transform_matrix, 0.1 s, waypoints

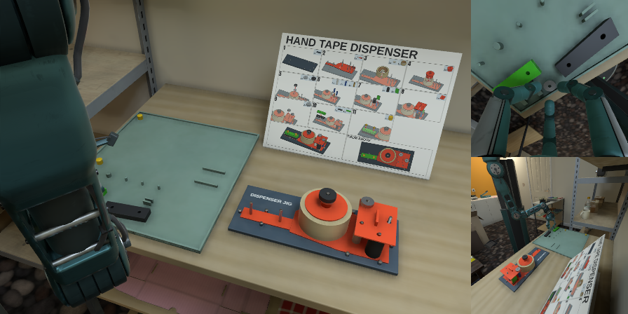R 48 382 47, 0 0 -100, -33 -94 0, 32, tips 0 -24 153, 21 12 152, -21 12 152. Base. Camera 138 -265 614, 30 72 -63, 92 -39 -1
matrix: 0.945 -0.327 0.000 0.048 -0.327 -0.945 -0.003 0.382 0.001 0.002 -1.000 0.047; gripper: 0.032; thumb: 0.000 -0.024 0.153; index: 0.021 0.012 0.152; middle: -0.021 0.012 0.152
base: 0.000 0.000 0.000

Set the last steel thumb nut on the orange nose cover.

matrix: 0.932 -0.362 0.001 0.047 -0.362 -0.932 -0.003 0.381 0.002 0.003 -1.000 0.032; gripper: 0.019; thumb: 0.000 -0.017 0.150; index: 0.012 0.007 0.149; middle: -0.012 0.007 0.149
base: 0.000 0.000 -0.001
